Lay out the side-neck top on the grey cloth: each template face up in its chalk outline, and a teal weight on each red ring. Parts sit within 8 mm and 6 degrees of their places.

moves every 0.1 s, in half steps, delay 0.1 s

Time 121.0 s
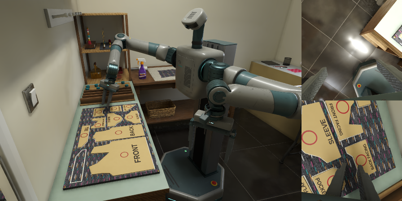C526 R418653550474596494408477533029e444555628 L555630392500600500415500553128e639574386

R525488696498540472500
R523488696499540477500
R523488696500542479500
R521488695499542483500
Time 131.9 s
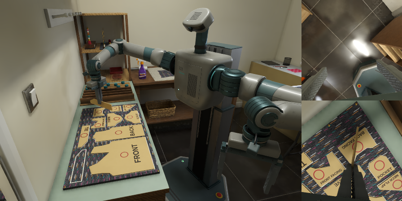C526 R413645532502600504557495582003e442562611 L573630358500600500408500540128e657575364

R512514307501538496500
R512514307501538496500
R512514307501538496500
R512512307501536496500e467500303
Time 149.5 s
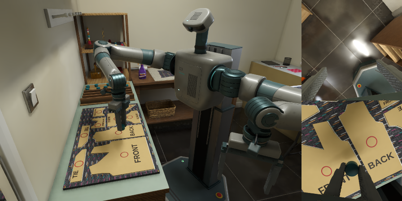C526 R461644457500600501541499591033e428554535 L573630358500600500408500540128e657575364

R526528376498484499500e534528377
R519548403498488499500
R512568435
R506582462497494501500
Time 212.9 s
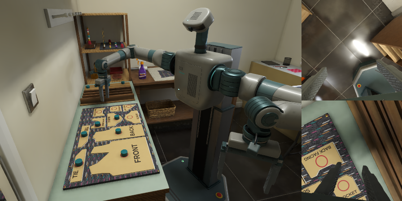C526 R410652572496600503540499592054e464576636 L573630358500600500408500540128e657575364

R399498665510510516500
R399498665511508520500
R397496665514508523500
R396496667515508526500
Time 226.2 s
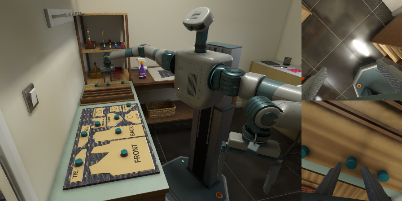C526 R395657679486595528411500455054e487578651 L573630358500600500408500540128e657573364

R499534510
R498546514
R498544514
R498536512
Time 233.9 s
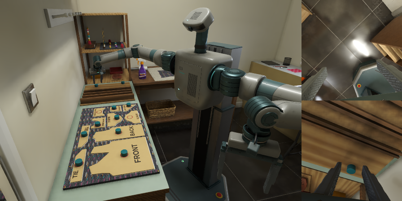C526 R374652662477586546411501455054e472577642 L573630358500600500408500540128e657573364

R471524552505498504500
R485522527
R492516512
R497510503
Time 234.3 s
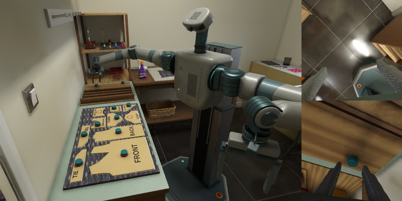C526 R368656673476584548411500455054e467579639 L573630358500600500408500540128e657573364

hold
hold
hold
hold
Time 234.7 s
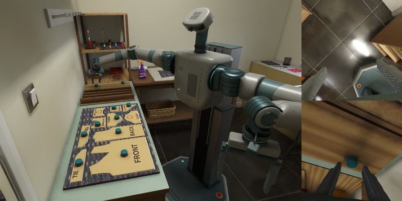C526 R368657673476584549411500455054e467579638 L573630358500600500408500540128e657573364

hold
hold
R503496499
hold
hold
R503496499
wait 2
R501504504
R497514510
R492530519
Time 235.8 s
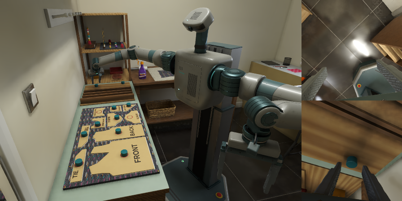C526 R368657673475584549411500455054e467579638 L573630358500600500408500540128e657573364

R488540524
R488540524
R492532520
hold
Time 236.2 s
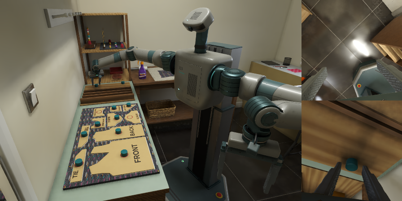C526 R366663676476584548411500455054e463581636 L573630358500600500408500540128e657573364

R498508506
R501500503
hold
hold
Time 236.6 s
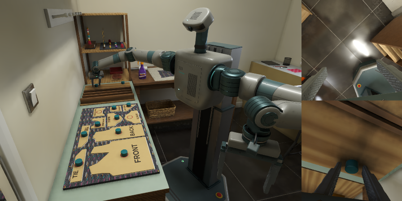C526 R365665678476584549411500455054e462582634 L573630358500600500408500540128e657573364

R503498499500500500460
R503498499500500500460
R502498501500500500460
R502496501500500500490
R502496501500500500490
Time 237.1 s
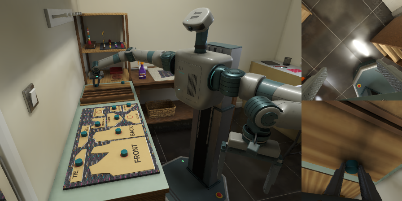C526 R365665678476584549411500455033e462582634 L573630358500600500408500540128e657573364

R502496501500500500490
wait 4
R503484497
R504470493
R508448480
R515434459
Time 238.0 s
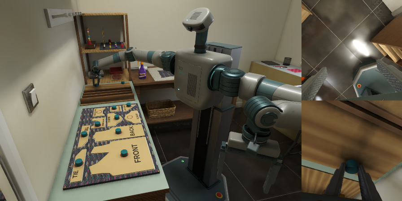C526 R365663677476584548411500455033e462582635 L573630358500600500408500540128e657573364

R524432428
R534440397
R543456367
R551470342
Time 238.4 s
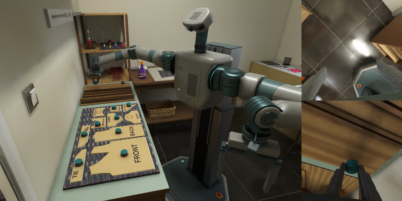C526 R369654666475584549411500455033e467579639 L573630358500600500408500540128e657573364

R554480324
R559486317
R560488313
R560490313
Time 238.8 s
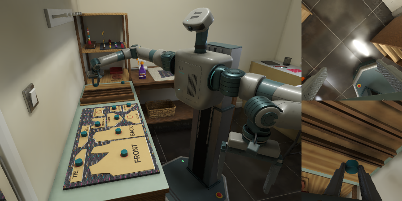C526 R376651639475584549411500455033e470578641 L573630358500600500408500540128e657573364

R560490311
R560492311e441508453
R562492312e430508443
R562490312e423508430
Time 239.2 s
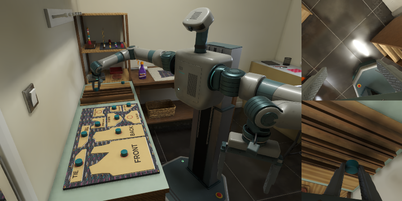C526 R385650611475584549411500455033e464579636 L573630358500600500408500540128e657573364

R560490311e415512415
R560490311e411514403
R560492313e407514387
R559496317e408514377
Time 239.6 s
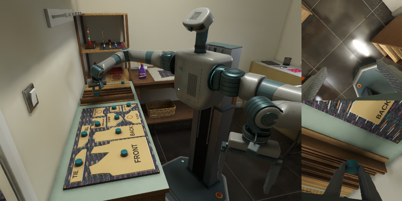C526 R394648582475584549411500455033e452580625 L573630358500600500408500540128e657573364

R554504332e418512380
R550518352e427502383
R540536385e443492401
R529552415e456494417
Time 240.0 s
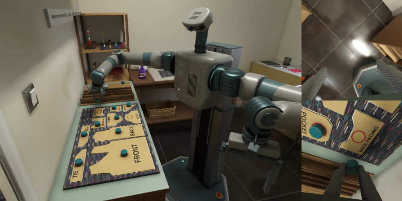C526 R402650556475584549411500455033e439582607 L573630358500600500408500540128e657573364

R518562449e472506441
R510564474e484514464
R505554489e492520479
R503540497
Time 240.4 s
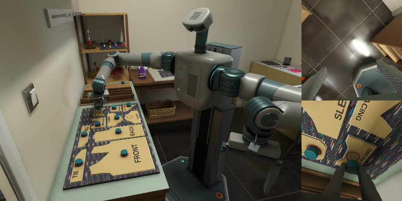C526 R404659547476584549411501455033e433582596 L573630358500600500408500540128e658574364

hold
R502510501500500500521
hold
hold
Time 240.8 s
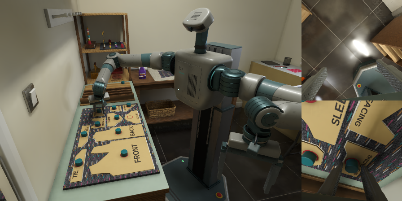C526 R405663547476584549411500455054e433584595 L573630358500600500408500540128e658574364

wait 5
R501500504
hold
hold
hold
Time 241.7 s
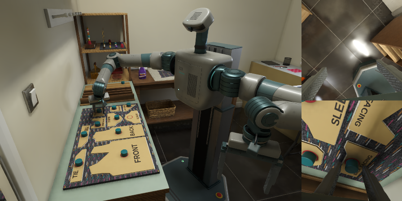C526 R404663547476584549411501455054e433584595 L573630358500600500408500540128e658574364

hold
R501486503
R502472507
R505452525
R509438545
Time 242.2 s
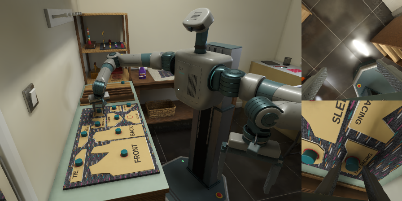C526 R404661547476584549411500455054e433584596 L573630358500600500408500540128e658574364

R516438578
R519446608
R525466642
R530480666
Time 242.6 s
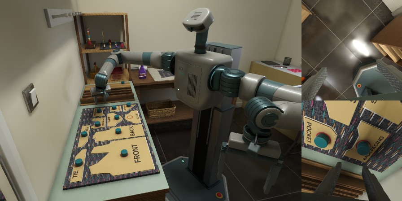C526 R407652559476584549411500455054e438580606 L573630358500600500408500540128e658574364

R533492684
R535496691
R536498693
R536498693
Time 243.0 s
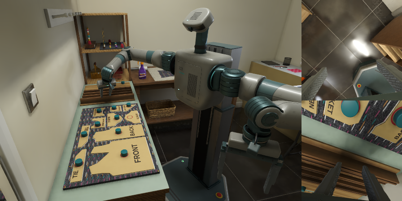C526 R411651587476584548411500455054e456579629 L573630358500600500408500540128e658574364

R536498693
R536498693e671496597 Le499500497
R538498696e671498582
R538498696e667496569
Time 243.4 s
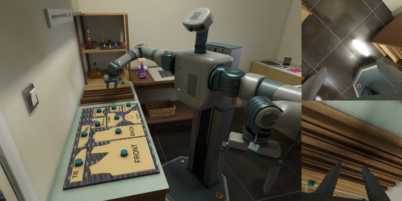C526 R417651617476584548411501455054e481577648 L573630358500600500408500540128e657574364

R538498696e657494553
R538498694e646494537
R536496693e633494529
R536498693e619494520
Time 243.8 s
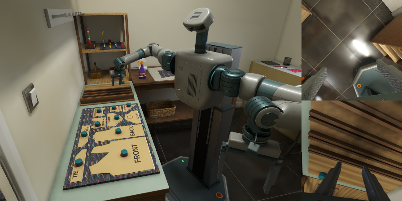C526 R422651647476584548411501455054e506577657 L573630358500600500408500540128e657574364

R536500687e603494513
R535504678e583496509
R530510654501500503500e561498504
R524516627e541502504
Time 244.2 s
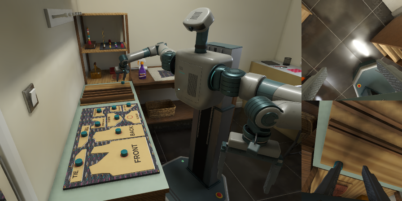C526 R428651676476584548411501455054e523576660 L573630358500600500408500540128e657573364

R516524589
R511526558
R505522531
R504518514
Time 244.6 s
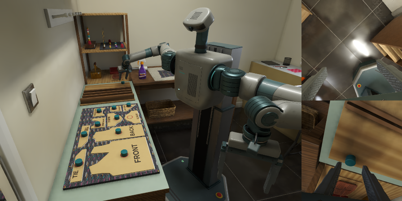C526 R430655690476584548411500455054e528576660 L573630358500600500408500540128e657573364

hold
hold
hold
hold
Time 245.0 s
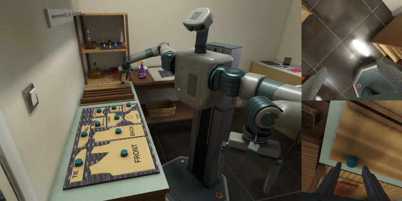C526 R430657691475584549411500455054e528577660 L573630358500600500408500540128e657573364

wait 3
R501498498
hold
hold
R499506504
R497516510
R492532519
R488542524e482518498
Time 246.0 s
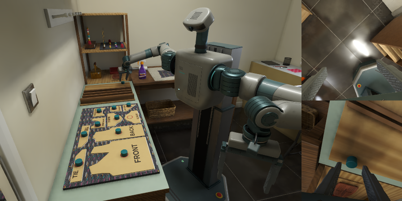C526 R430658691475584549411500455054e528577660 L573630358500600500408500540128e657573364

R488542524
R490534520
hold
hold
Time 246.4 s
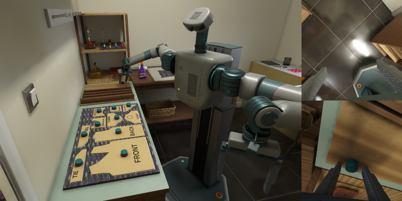C526 R428664695476584549411500455054e525579660 L573630358500600500408500540128e657573364

hold
hold
R502500501500500500460
R502500501500500500460
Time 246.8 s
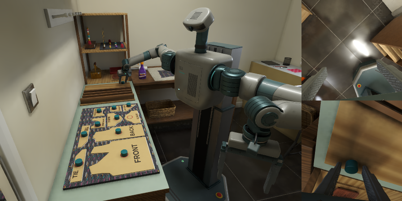C526 R428665695475584549411500455054e524580660 L573630358500600500408500540128e657573364

R502498501500500500460
R502498501500500500490
R502498501500500500490
R502498501500500500490
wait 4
R501486498
R502472494
R505452478500502500500
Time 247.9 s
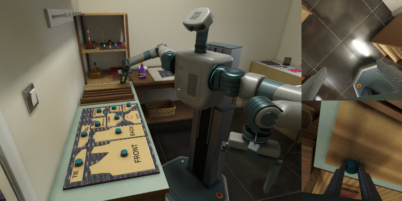C526 R428665696476584549411500455033e524579660 L573630358500600500408500540128e657573364

R511440459500504500500e518486502
R515436431500506500500e518488502
R519442403500508500500e514490502
R524456374498512499500e499492502
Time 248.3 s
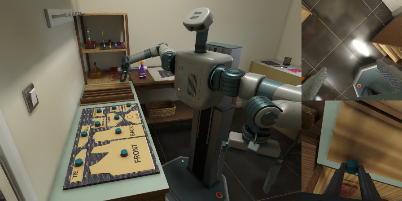C526 R429658690476584549410500456033e526577660 L573630358500600500408500540128e657573364

R528470348498514499500e484496499
R530482329498516499500e463498499
R529488318498516499500e441504494
R526492313498518499500e417508491
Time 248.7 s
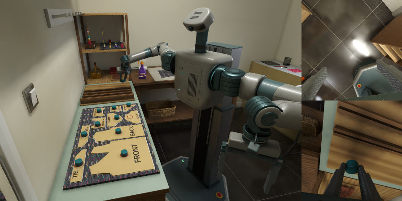C526 R433652669479584550407500462033e525576660 L573630358500600500408500540128e657573364

R524492313498518499500e394512484
R523492312499518497500e373510477
R523492312499518497500e354510465
R523492312499518497500e337508452
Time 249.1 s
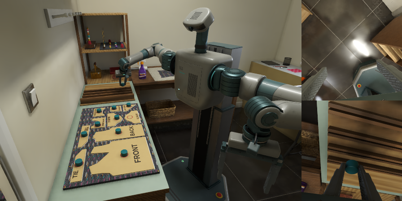C526 R436651640484584551404499471033e512578658 L573630358500600500408500540128e657574364

R525492311498518499500e325504435
R527492312500516500500e316500418
R531492313500516500500
R533492313501516498500
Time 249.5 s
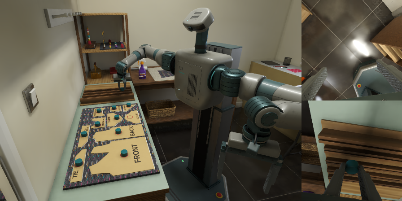C526 R439650611489585552402500480033e486578650 L573630358500600500408500540128e657573364

R535492314501516498500
R535492312501516498500
R537492313500516500500e331486316 Le499500502
R545494313501516498500e346460300
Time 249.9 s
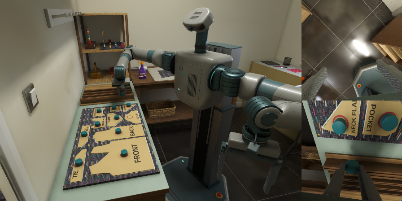C526 R444649583493584553401500488033e457578630 L573630358500600500408500540128e657573364

R550492317500516500500e364430282
R559492324501516498500e389416271
R564494334502518501500e413426272
R566506353502516501500e438456294
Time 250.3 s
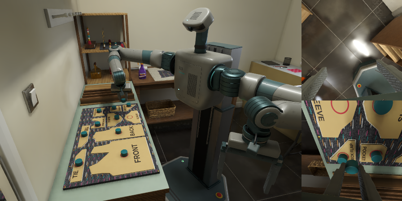C526 R450648554498584554400500496033e434571598 L573630358500600500408500540128e657573364

R564520375500514500500e459488328
R553542403500512500500e472520366
R540556431e483538400
R526564458e488542431
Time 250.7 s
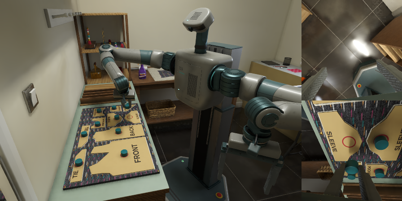C526 R460651533501584555400499503033e426566569 L573630358500600500408500540128e658573364

R515564478e494542458 Le497502495
R507552492e497534476
R504540499e499528491
Re499514496 Le496500499
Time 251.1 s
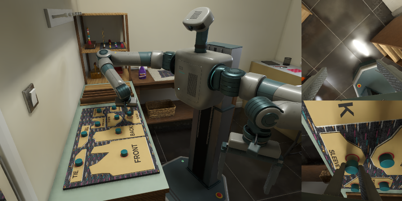C526 R463661528503584555400500505033e424573560 L573630358500600500408500540128e658573364

R502510501500500500521
hold
R501502503
hold
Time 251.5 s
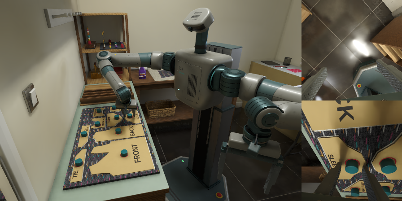C526 R463663527503584555400500505054e424575560 L573630358500600500408500540128e658573364

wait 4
R501498504
hold
hold
R499500504
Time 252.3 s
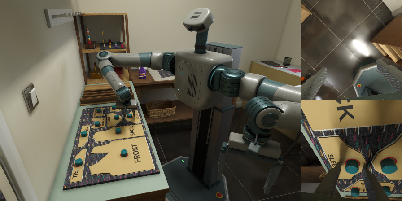C526 R463663527503584555400500505054e424575560 L573630358500600500408500540128e658573364

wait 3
R501492503
R499480502
R500456500494500500500
R500432500487500500500
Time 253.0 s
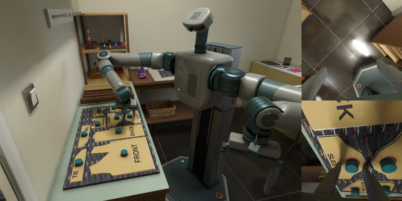C526 R463663528503584555400500505054e424574560 L573630358500600500408500540128e658573364

R501404496477500501500
R499384496468500501500
R500372492461500503500e529412609
R500370492458500502500
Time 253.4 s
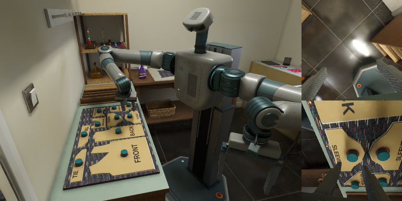C526 R462650527502589546400500505054e426566569 L573630358500600500408500540128e658573364

R500382492460500502500
R502400492464500501500
R502424494473500500500
R501448496481500500500
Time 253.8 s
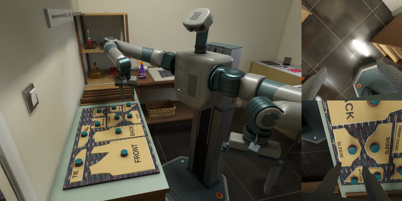C526 R462631525501597526400500505054e432555586 L573630358500600500408500540128e658573364

R501470498
hold
hold
hold
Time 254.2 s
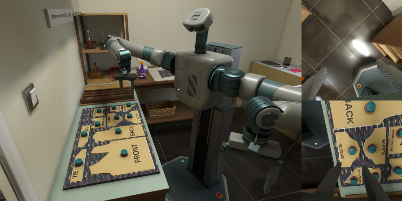C526 R462625524501598518400500505054e434553592 L573630358500600500408500540128e657574364

hold
hold
hold
hold
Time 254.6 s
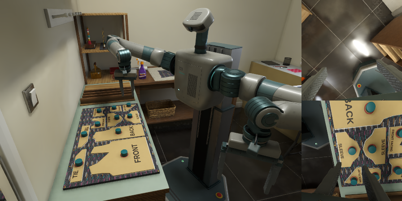C526 R462625524501598518400500505054e434553593 L573630358500600500408500540128e657574364

hold
hold
hold
hold
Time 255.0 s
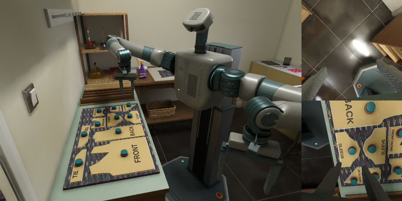C526 R462625524501598518400500505054e434553593 L573630358500600500408500540128e657574364

done
